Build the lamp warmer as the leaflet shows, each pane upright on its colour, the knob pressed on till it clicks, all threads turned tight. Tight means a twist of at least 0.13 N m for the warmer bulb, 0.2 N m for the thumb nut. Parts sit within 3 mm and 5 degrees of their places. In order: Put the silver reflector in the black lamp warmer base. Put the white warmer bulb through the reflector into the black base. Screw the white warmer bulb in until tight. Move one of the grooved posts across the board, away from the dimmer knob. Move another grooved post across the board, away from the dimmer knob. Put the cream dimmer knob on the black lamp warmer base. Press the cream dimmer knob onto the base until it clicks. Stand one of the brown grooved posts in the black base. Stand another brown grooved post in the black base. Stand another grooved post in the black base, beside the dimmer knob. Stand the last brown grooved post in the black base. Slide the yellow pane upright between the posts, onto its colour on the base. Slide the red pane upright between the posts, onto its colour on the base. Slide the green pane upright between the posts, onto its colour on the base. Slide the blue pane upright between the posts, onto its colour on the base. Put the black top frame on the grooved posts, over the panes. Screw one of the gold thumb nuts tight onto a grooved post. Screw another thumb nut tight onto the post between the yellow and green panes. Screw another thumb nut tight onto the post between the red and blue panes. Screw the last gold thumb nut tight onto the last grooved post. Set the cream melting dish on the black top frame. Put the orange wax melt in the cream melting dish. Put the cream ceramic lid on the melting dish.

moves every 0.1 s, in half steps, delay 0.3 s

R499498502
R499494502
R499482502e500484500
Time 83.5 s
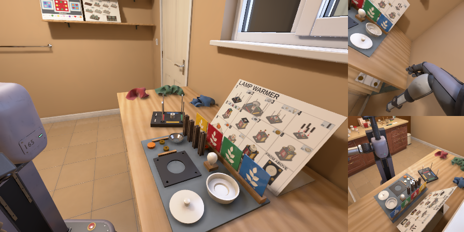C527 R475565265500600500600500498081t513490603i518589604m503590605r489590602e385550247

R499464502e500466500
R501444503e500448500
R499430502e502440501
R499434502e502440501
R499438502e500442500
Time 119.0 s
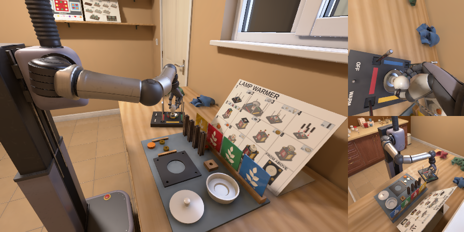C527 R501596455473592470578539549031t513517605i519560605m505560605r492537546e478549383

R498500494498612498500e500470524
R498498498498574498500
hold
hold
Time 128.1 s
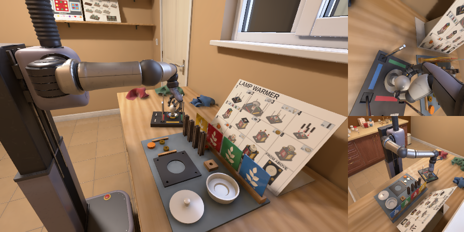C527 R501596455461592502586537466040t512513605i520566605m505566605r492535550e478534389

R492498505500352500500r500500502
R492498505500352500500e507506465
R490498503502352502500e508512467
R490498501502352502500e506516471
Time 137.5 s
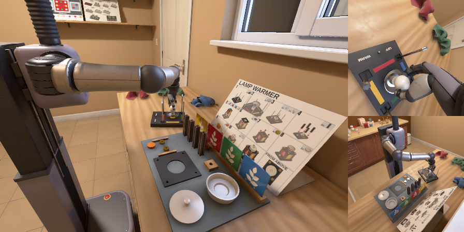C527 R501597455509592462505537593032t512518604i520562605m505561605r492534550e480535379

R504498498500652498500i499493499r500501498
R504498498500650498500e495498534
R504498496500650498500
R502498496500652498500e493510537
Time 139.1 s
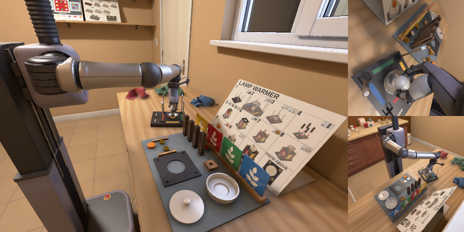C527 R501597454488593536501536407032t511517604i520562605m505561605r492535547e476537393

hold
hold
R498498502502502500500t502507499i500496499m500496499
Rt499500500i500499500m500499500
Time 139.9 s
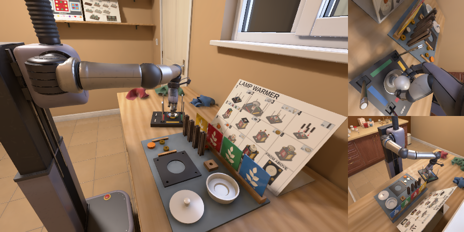C527 R501597454489593536499536407034t510516604i520563606m505563606r492535547e476537393

R502498506500358500500
R502498506500352500500e508484477
R498500506500350500500t501499500r500499504
R497500508500350500500e510492467
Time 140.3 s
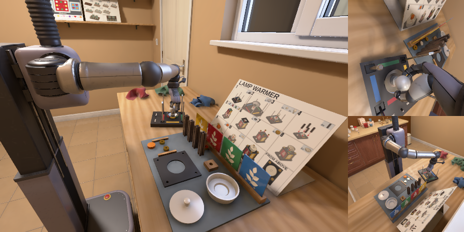C527 R501597455470592523552536423039t511514604i520566606m505565606r492535547e477535392

R497498508500350500500t502500500m501500500r500499505e509494463
R494498506500350500500r500499505e509498461
R494498506500350500500
R492498505500350500500e509504463
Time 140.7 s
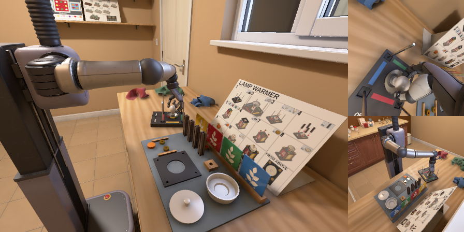C527 R501597455462592494592537487040t512513604i520566606m505566606r492534551e478533388

R490498505500350500500r500500501e507504465
R490500503500350500500e506510469
R490498501502350500500e506512473
R490498499500350500500e503516480
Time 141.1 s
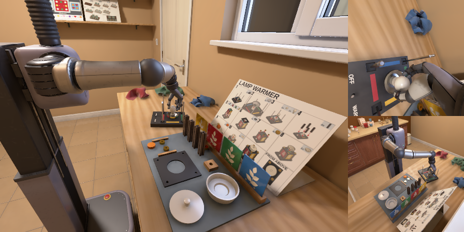C527 R501597455479592468572537559040t513513604i520566606m506565606r492533555e480533382

R492498499502350500500e501522484
R492498497500350500500e500524496
R494500496500350500500e498524506
R494500494500354500500
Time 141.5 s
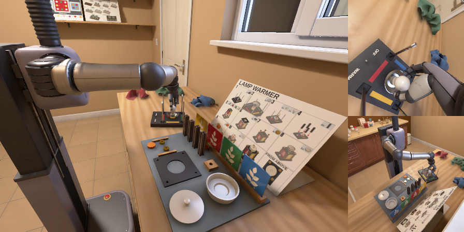C527 R500597455510592463505537593040t513513604i520566606m506565606r492533555e480535378

R496498496502368500500
R496498496502392502500e495516516
R496498498500428502500
R496498498500462500500
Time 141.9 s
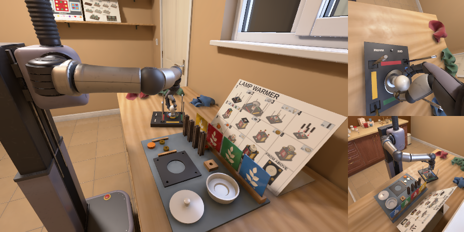C527 R501597454533592481437537568040t513513604i520566606m506565606r492533555e480539380

hold
hold
hold
hold
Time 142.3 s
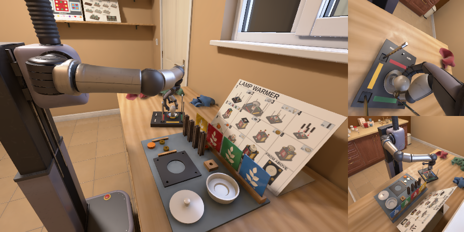C527 R500597455537593493418536545040t513513604i520566606m506565606r492533555e479540381

R498500502500504500500t500505500i500495500m500494500
R498500502500506500500
R498500502500510500500i500494500m500494500
R498498500500514500500t500501500i500499500m500499499
R500498502500534500500t501509498i499496499m500495498r500500499
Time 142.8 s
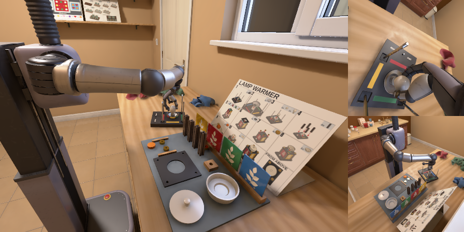C527 R500597455537593492419536546034t513516604i520562606m506562606r492533555e479540381

R500498504500560500500t502518496i499492498m499492497r500500498
R500498506500592500500t503523494i499489497m499488496r500500497e503492484
R500498506500618498500t502522494
R503498508500634498500t502522494i498488497m500488496r500500498
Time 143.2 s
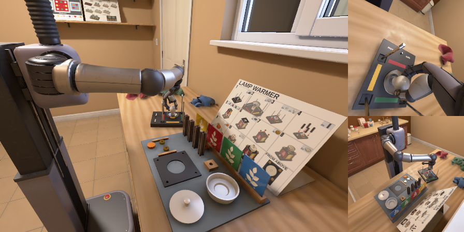C527 R500597455535593486427536558031t512517604i520561605m505561605r492533554e480539380

R505498508500642500500r500500498e502478494
R504498506500644500500r500500498e500478502
R506498506500644500500
R506498504500644498500r500500498e499482518
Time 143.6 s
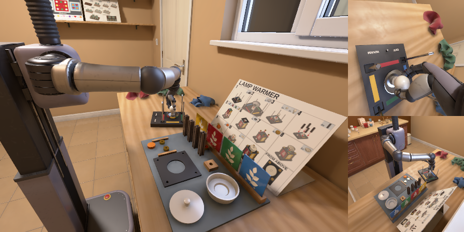C527 R500597455519592467480537591030t512518604i520561605m505560605r492533551e480536379

R506498502500644498500
R506498500500646498500e496494526
R506498500500646498500t503523494m500489497r500501499
R506498498500646498500
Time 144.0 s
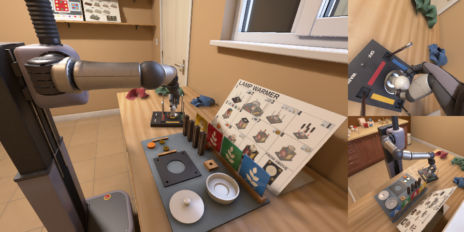C527 R501598455490592463551537578030t512517604i520560605m505560605r492533549e480533381

R504498498500642498500e493502535
R502498496500626498500
R502498498500608498500t503524493r500501499
R500498498500584500500
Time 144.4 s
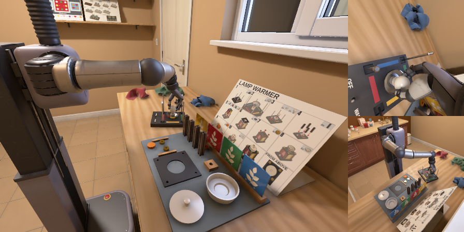C527 R501598455466592481591537518030t512517604i520560605m505560605r492534548e479532386

R500498500500568500500
R500498500500556500500
R500498500500552500500e497508510
R498498500500550500500t507524493i499490498r500501500
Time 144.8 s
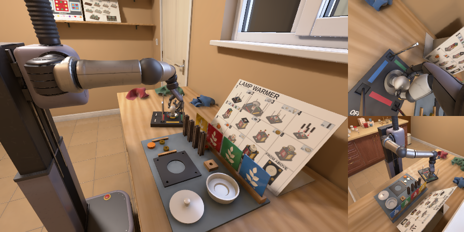C527 R501598455462593501588536469030t511517604i520560605m505560605r492535547e478533389

R498498498500550502500
R498498500500540502500
R498498500500530502500
R498498502500496500500
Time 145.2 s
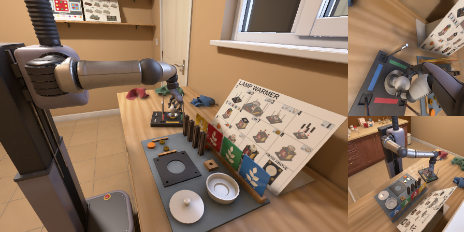C527 R501598455464593511576536446030t509517604i520560605m506561605r492536547e477534391

Rt510524493m499488496
hold
hold
hold
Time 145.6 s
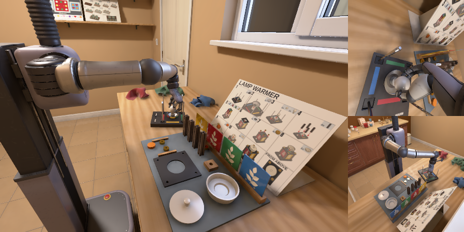C527 R501598455465593513572536441030t509517604i520559605m506561605r492536547e477534392

R500500502500510502500
R498500500500520500500t509524493i498489497
R498500500500528500500
R498498500500530500500
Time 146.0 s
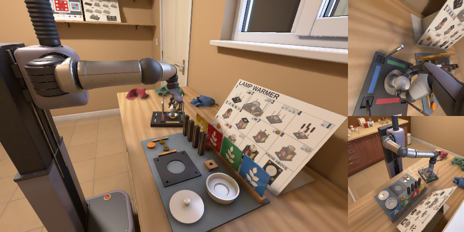C527 R501598455465593513573535442030t510517604i520560605m505561605r492536547e477533391

R498498500500522502500t511524493
R498498502500514502500
hold
hold
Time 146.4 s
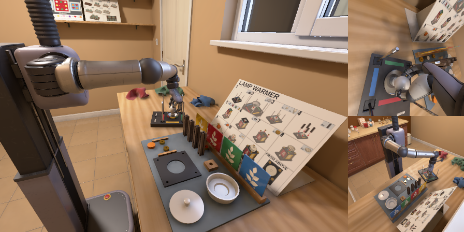C527 R501598454468593518564535432030t510517604i520559605m506561605r492536547e477533392

hold
Rt506512498i499495499m499494499
R500496502t499500500i500499500m500499500
Rt500499500i500501500m500501500
R498492502t500498500i500503500m500503500e502504496
R496480500t501497500i500504500m500504500
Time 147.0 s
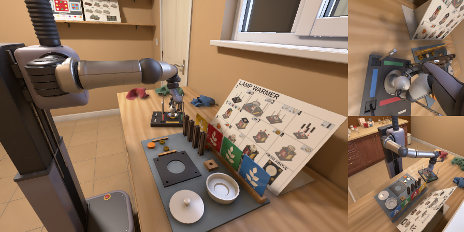C527 R501598455468593518563535430031t510517604i520560605m505561606r492536547e477533392

R496462500t501493500i500507500m500507500r500499502
R498432498500498500500t502493500i500507500m500507499r500498505
R501406492500494498500t502496500m500504499r500498505e503456486
R510390469498480494500r500499505e505442460
